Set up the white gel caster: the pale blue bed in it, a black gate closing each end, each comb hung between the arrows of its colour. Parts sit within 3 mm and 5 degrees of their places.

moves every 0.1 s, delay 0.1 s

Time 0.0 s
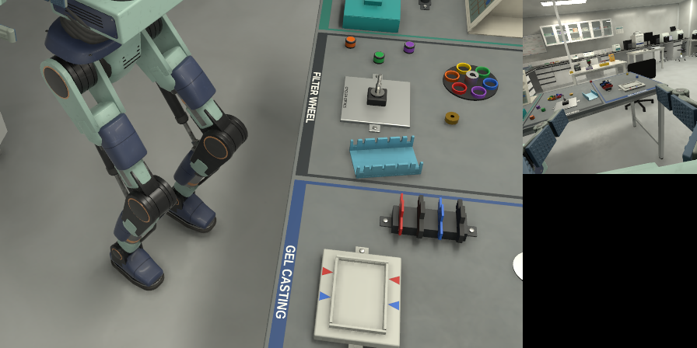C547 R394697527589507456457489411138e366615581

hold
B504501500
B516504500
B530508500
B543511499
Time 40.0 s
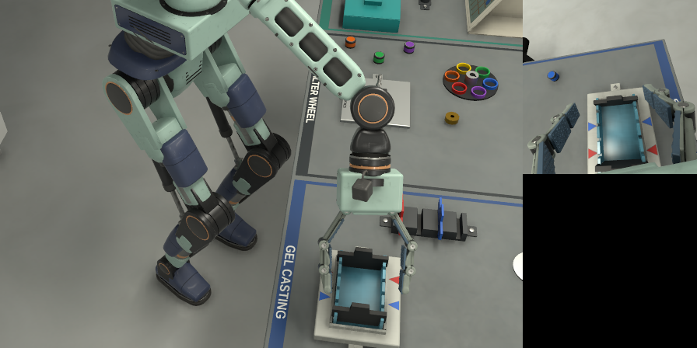C547 R539738407503578438400500495108e477642500

R510500525501481500500
R510500525500481500500
R510501525500481500500
R510500525501481500500
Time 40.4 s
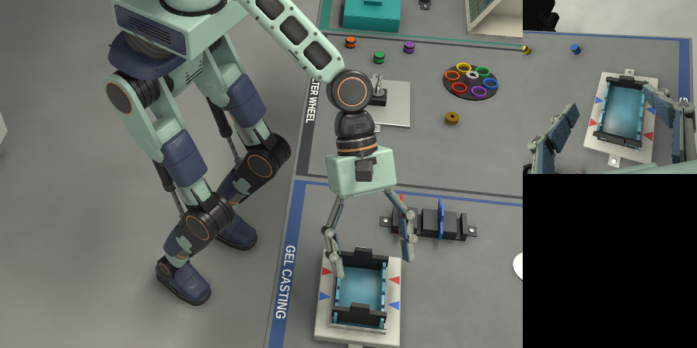C547 R544738418520578441406499466108e470635502

R509500525501481500500
R510500525501481499500
R510501525501481499500
R510500525500481500500
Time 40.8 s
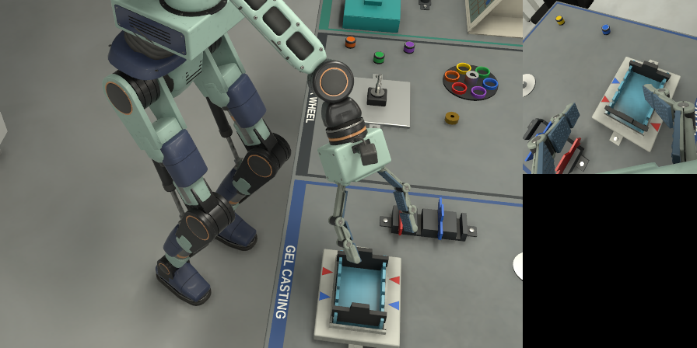C547 R549738429536579450419500441108e463633503

R510500526500480500500e479506496
R510501526501480500500e474513493
R509501525501481500500e473518491
R510501526501481500500
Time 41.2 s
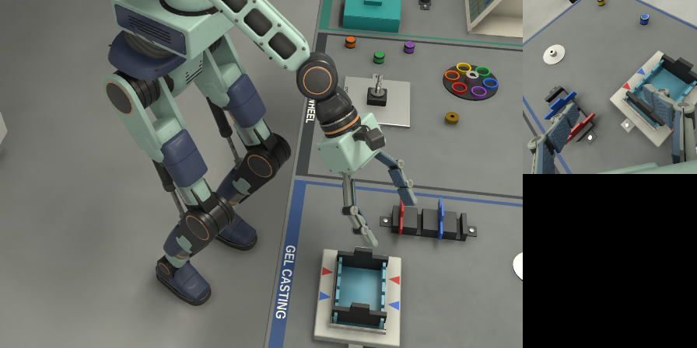C547 R553738440549579463440499420108e453637501

R510501526500480500500
R509502525500480499500
R509504524500480499500
R507509520500482500500
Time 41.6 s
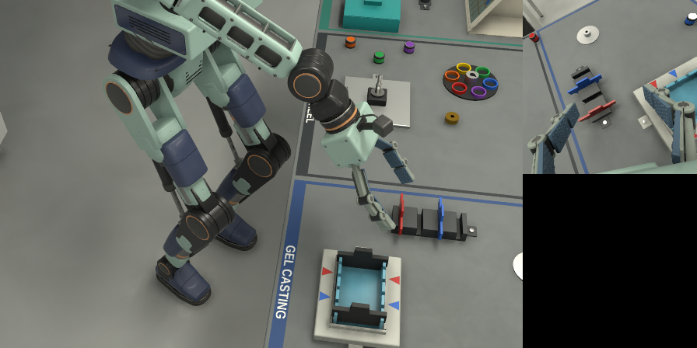C547 R557739451558579478466499406108e443649497

R505515513501486500500
R503518508501490500500
R501519503
R501514501
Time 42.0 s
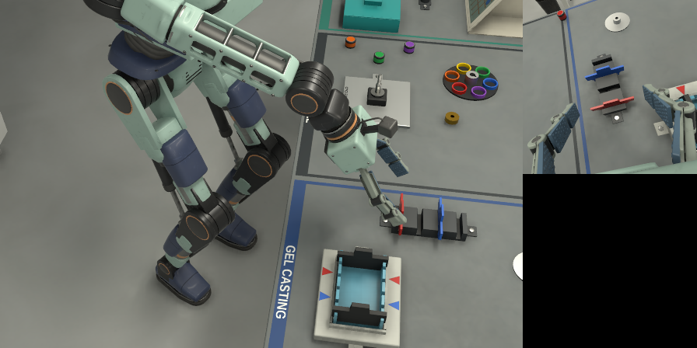C547 R559745456561579490484500401108e441661493

R500509501
R500504500
R500501500
hold
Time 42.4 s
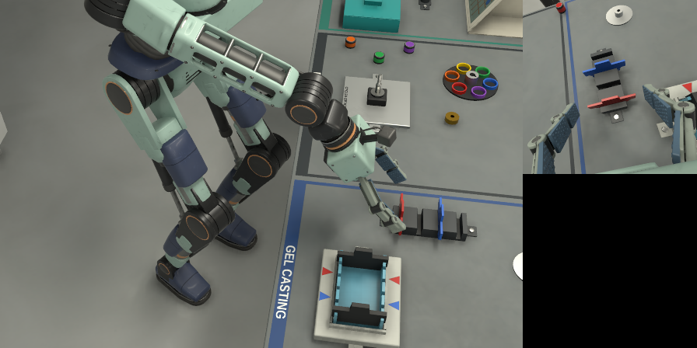C547 R560748456561579490484500401108e442662493

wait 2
R501501500
R503503499500500500497
R505506499
R506508499499500500494
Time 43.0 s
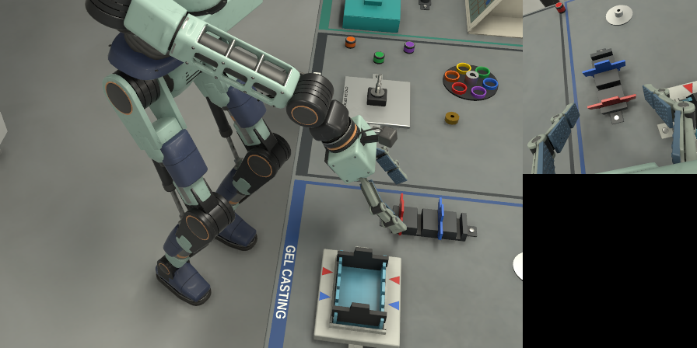C547 R560749456561579490484500401105e443663493

R504509499
R502509500500500500497
R501506500
R500503500
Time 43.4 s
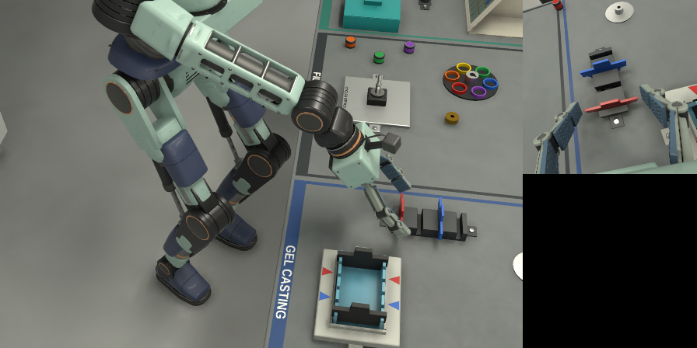C547 R562753456561579490484499401098e445664492

hold
hold
hold
R500500500500500500485
hold
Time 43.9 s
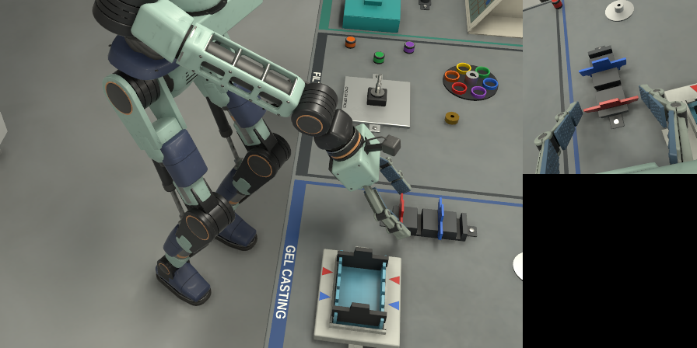C547 R562754456561579490484499401098e445664492

hold
hold
R500500500500500500493
hold
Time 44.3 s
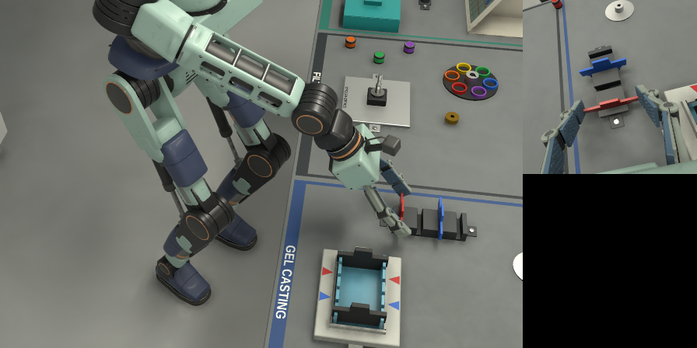C547 R562754456561579490484499401087e445664492

R500498500
R500495500
R500487500
R500476500
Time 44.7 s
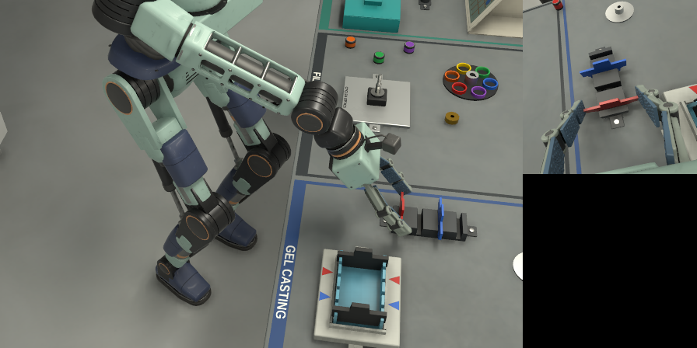C547 R562752456561579490484499401087e445664492

R499467499500501500500
R499464498500504500500
R497469495500509500500
R495481491500515500500
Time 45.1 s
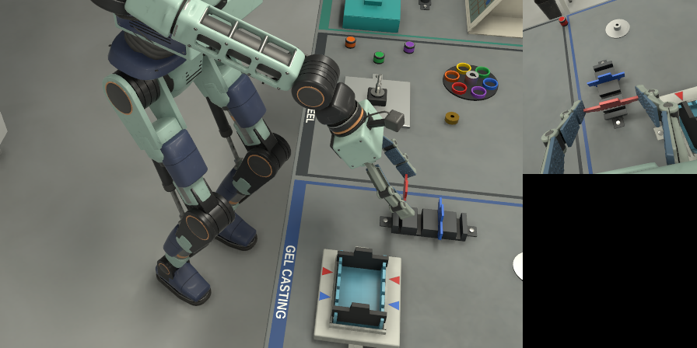C547 R561737455560579485477499403087e443652496

R493491487500518500500
R492497486500519500500
R491499485500519500500
R491500485500519501500
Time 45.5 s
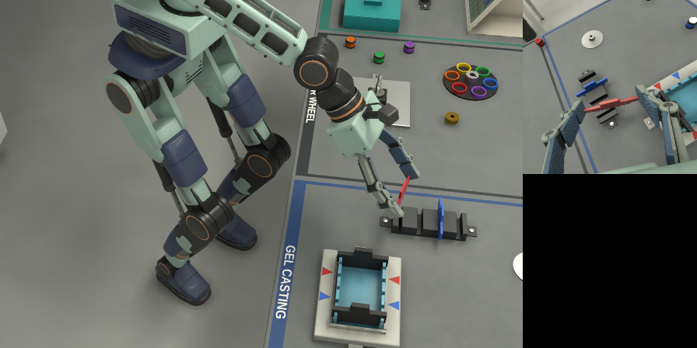C547 R558734449554578470451500413087e452636502

R490500485500519501500e530472517
R490500485500520500500e528478515
R490500485500520500500e523485511
R491499485500519500500e517493506
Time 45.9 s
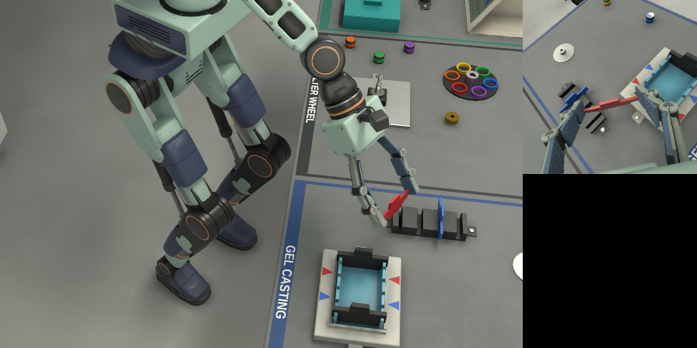C547 R554734443545579457431500428087e461627507

R491499485500519500500e514498503
R490500485500520500500e513501501
R490500486500520500500e513502499
R491500486500519501500e513503498
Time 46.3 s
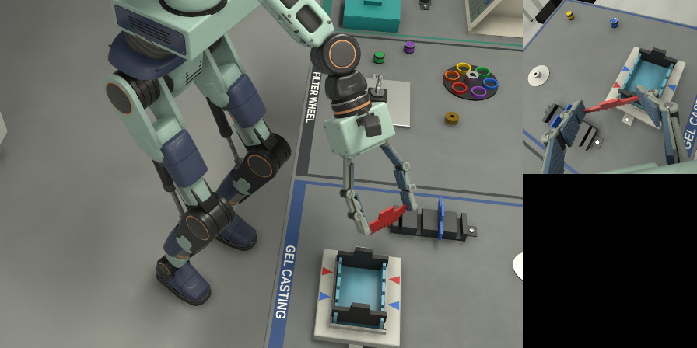C547 R550734437531579447413500450087e467626509

R490500486500519501500e513505498
R490501486499519500500
R491501486499519500500
R491500486500519500500
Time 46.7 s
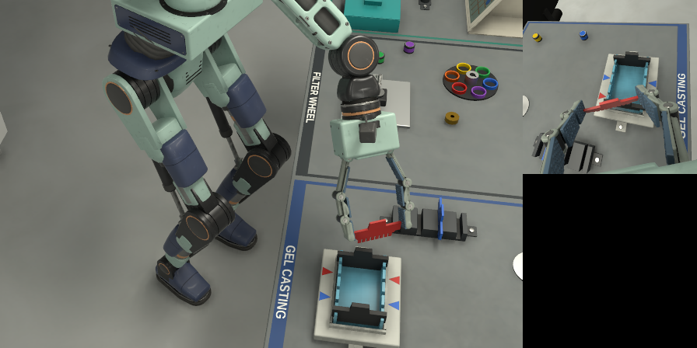C547 R545734430512579439402500481087e475629508

R491501487500518500500
R492503488500518500500
R493507490500517500500
R495511494500513500500
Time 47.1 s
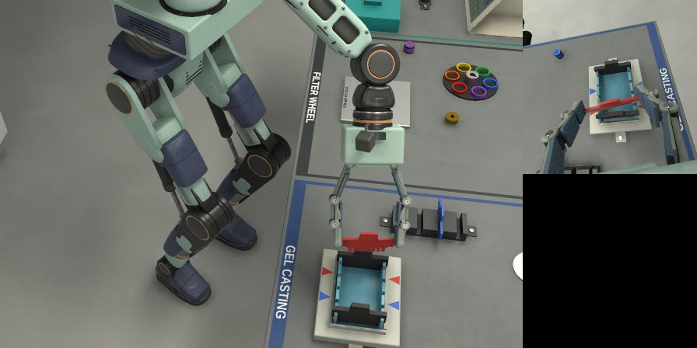C547 R541735425497579439400500506087e480632506

R498513497499507500500
R500513499
R500509500
R500505500500500500500
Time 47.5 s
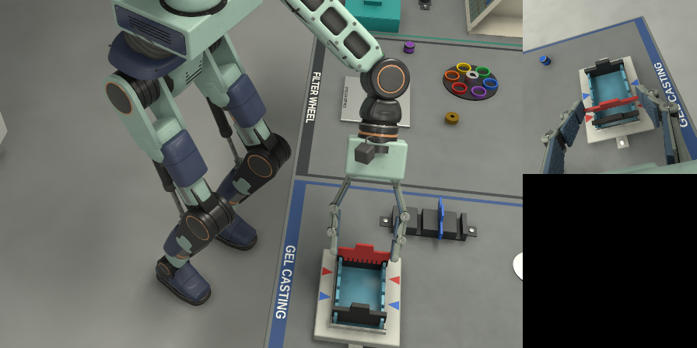C547 R541741424491578439401500515087e485637504

R500503500
hold
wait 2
R500500500
R500502500
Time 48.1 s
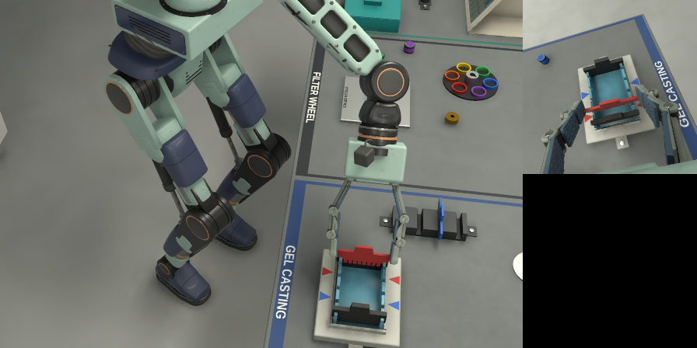C547 R541742424491578439401500515087e485638504

R501503500
R501504500
R501504501
R500505501
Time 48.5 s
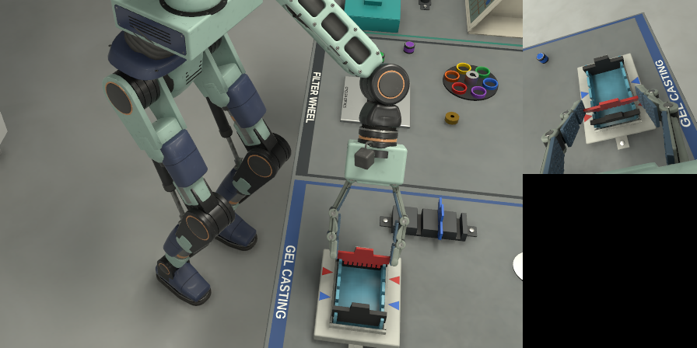C547 R541743424491578439401500515087e486638504

R500505500
R500505500
R500505500
R500505500
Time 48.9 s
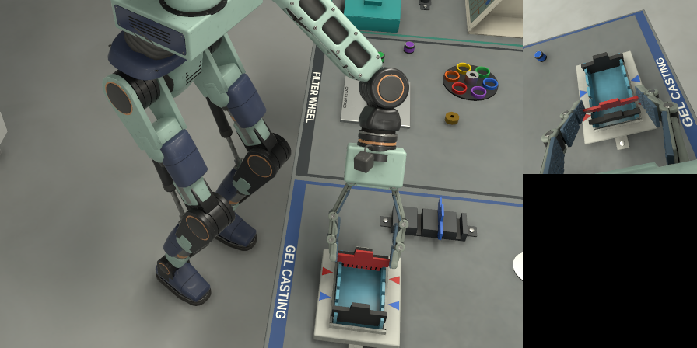C547 R541746424491579439401500515087e486640503

R500505500
R500505500
R500505500
R500505500
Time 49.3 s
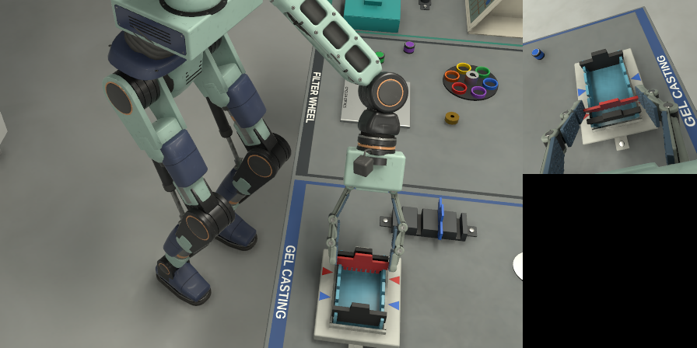C547 R541748424491579439401500515087e487641503

R500505500
R500504500
R500503500
hold
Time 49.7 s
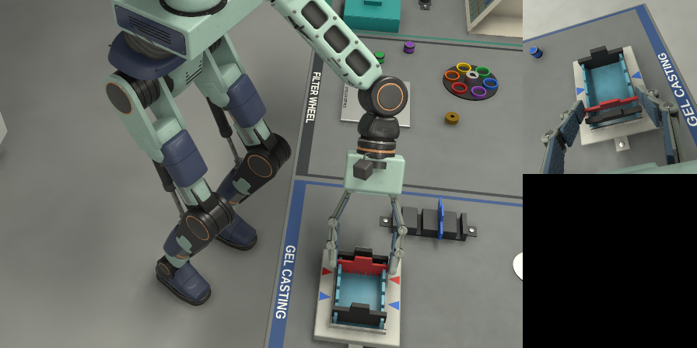C547 R541749424491578439401500515087e487642502

hold
R499501500501500500521
hold
hold
hold
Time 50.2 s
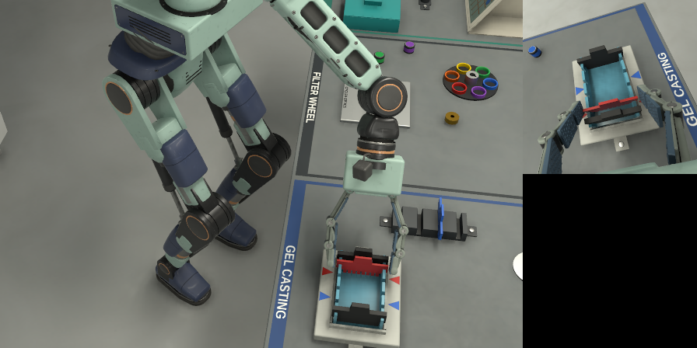C547 R541750424491579439401500515098e487642502

hold
hold
R500498500
R500494500
R500486500e495494501
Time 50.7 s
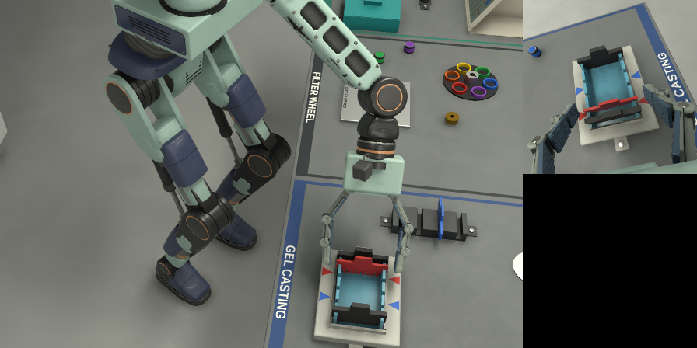C547 R541749424491579439401500515108e487642502

R501476501500499500500e492488504
R504474503500494500500
R507481505500488500500
R510490507500484500500
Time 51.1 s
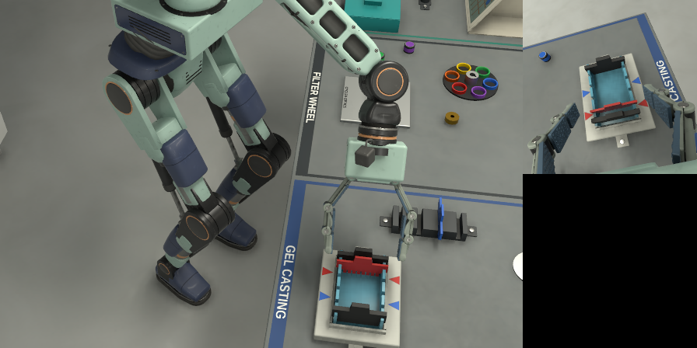C547 R542740425495579439400500509108e482635505

R514496511500482500500
R517499513500481500500
R518500513500480500500
R516501513500481500500
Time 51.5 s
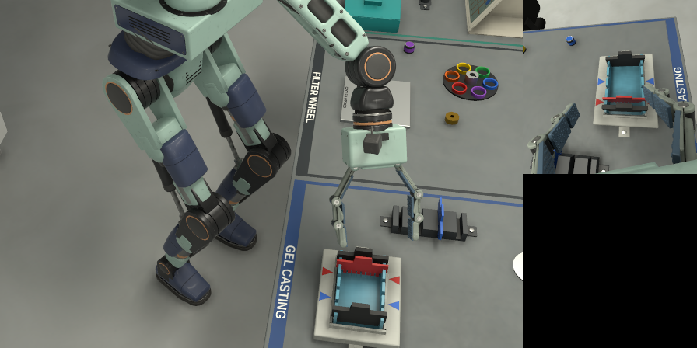C547 R547738429509579439401500485108e479632506

R516500514500481499500
R517499513500481499500
R517500513500480500500e489501497
R517501514500480500500
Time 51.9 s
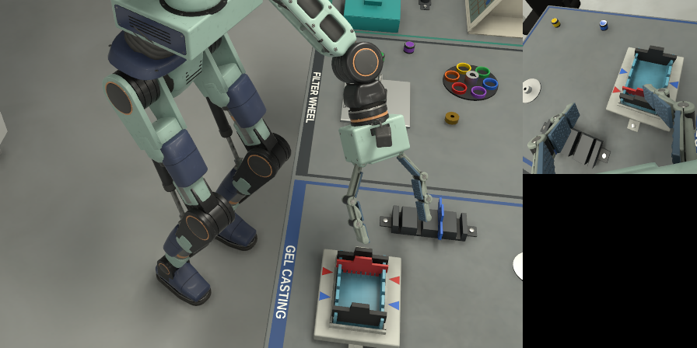C547 R555738435527578444410500457108e475630507

R516500514501481500500
R517499514501481500500
R516500513500481499500
R516501514500481499500
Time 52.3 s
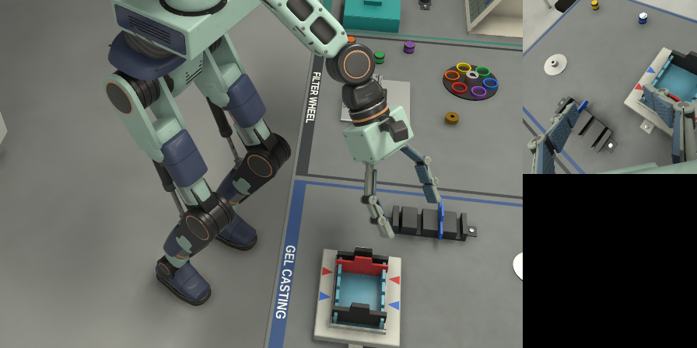C547 R562738441541579454427499432108e471631505

R516501514500481500500
R517500514500480500500
R517500514500480500500
R516501514500480499500
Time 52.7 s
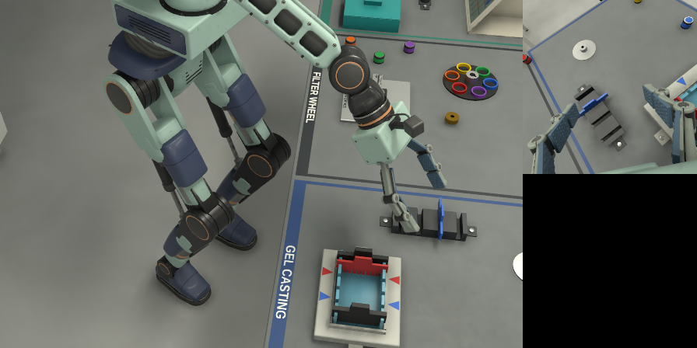C547 R570738447553579468449499414108e464638500

R515504514500480499500
R512509511500482500500
R509515508500485500500
R505519505500490499500
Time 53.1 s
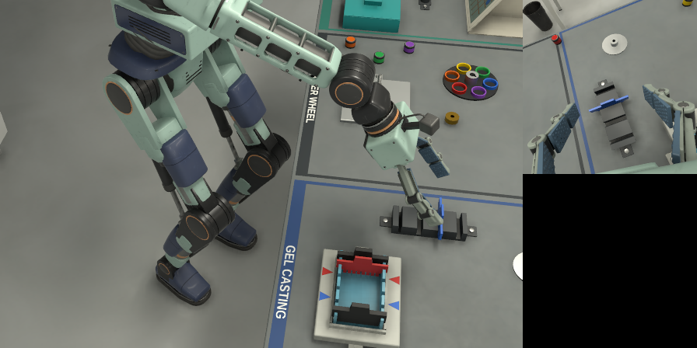C547 R576741453560579486478499403108e458658492

R502519502500495499500
R501514500
R500508500
R500504500
